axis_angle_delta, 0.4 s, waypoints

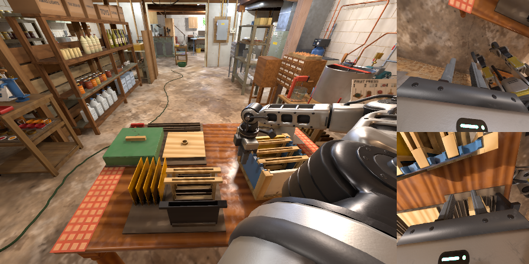R 273 -504 203, 0 0 -100, -74 67 0, 38. L 410 191 329, 0 0 -100, -63 -77 0, 34. Base. Head -46 36. Camera 101 -63 646, 57 -58 -58, -72 -70 0

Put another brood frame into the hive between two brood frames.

right position: 9.4 11.0 -0.3; rotation: 0.02 -0.11 -0.99 1.7
base: 0.0 0.0 0.0
